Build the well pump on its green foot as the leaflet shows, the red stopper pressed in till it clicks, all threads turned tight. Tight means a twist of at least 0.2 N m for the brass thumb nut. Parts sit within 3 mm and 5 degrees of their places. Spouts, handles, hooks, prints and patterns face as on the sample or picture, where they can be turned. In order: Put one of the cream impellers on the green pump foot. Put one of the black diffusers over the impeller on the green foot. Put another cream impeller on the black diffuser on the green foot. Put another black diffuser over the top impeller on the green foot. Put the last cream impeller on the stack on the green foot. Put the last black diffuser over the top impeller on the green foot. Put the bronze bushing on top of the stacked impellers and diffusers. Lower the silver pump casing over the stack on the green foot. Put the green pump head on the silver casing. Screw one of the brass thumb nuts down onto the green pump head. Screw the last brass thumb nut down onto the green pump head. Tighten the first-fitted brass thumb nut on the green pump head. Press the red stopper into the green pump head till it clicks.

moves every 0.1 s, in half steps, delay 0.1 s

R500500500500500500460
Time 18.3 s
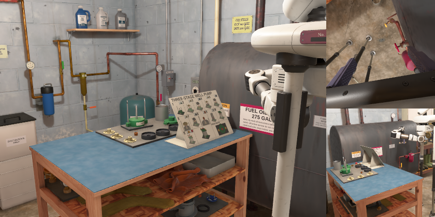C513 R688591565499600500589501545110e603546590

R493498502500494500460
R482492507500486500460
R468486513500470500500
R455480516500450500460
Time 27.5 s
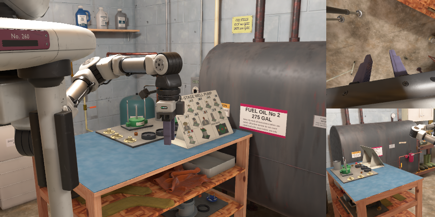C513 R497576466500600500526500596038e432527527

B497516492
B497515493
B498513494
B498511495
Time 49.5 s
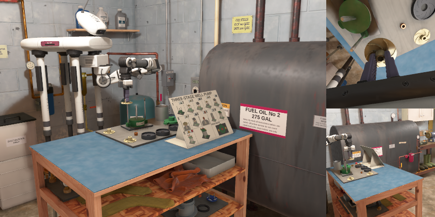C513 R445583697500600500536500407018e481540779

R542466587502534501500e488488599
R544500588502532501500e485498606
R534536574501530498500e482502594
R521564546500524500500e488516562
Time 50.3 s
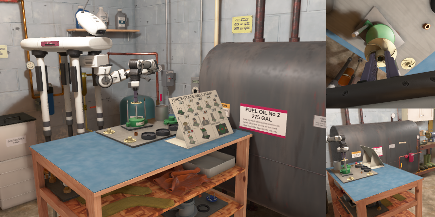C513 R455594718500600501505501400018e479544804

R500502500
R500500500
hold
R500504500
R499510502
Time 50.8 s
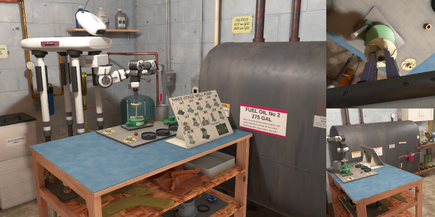C513 R455594718500600501505501400018e479545804

R500514503503500500500
R502516501
R501516498
R498518499
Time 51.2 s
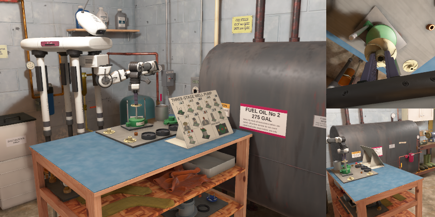C513 R455597718500600502505502400018e479546804

R499524502
R500534500
R500542500
R500544500
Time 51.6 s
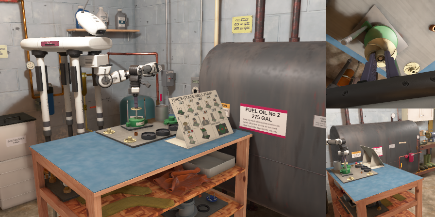C513 R455604718500600502505502400018e480549804

R500546500
R500546500
R500542500
R500536500
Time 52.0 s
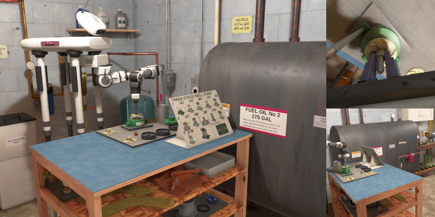C513 R455614718500600503505503400018e480553803

R500528500
R500520500
R500512500
hold
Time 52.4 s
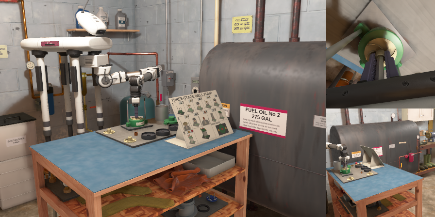C513 R455619718500600502505502400018e481556803

hold
R499502502500500500540
R499500502500500500540
R500498500500502500540
R500496500500502500540
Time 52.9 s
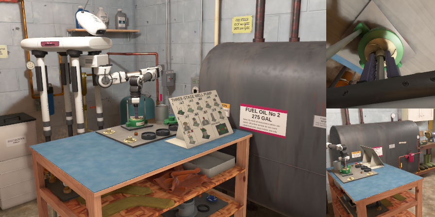C513 R455619718500600502505502400041e481556804

R500484500500500500540
R500468500502498501540
R500446500500500500540
R501428498500500500540
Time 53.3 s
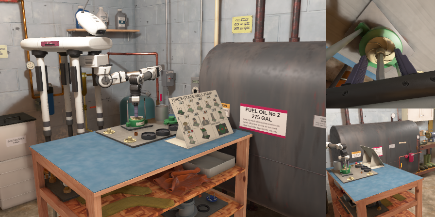C513 R455614718500600502505502400065e480552804

R504410491500500500528
R510404477
R520424450
R530452425
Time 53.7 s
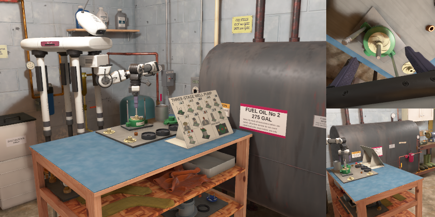C513 R457593713500600502505502400101e480543799

R536490407
R537520402
R537542405
R536554409
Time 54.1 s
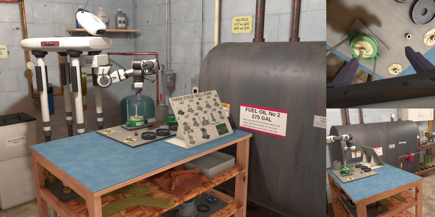C513 R464595693499600502505502400101e482544780

R535562411
R534566413
R532568414497502498500
R532568419
